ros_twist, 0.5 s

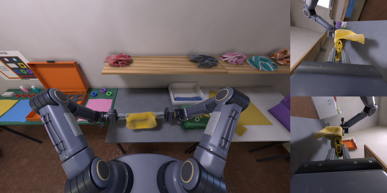R 423 -76 151, -5 100 -7, 16 8 98, 21. L 413 136 151, 5 -100 -8, -16 7 -98, 17. Base. Head 0 48. Camera 52 0 773, 67 0 -74, 0 -100 0

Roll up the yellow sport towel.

right_twist: {linear: {x: -0.015, y: -0.001, z: -0.002}, angular: {x: -0.07, y: 0.71, z: -0.05}}
right_gripper: {position: 0.019}
left_twist: {linear: {x: -0.013, y: -0.002, z: -0.004}, angular: {x: -0.01, y: 0.70, z: 0.06}}
left_gripper: {position: 0.015}
cmd_vel: {linear: {x: 0.000, y: 0.000}, angular: {z: 0.000}}
head: {pan: 0.00, tilt: 0.00}
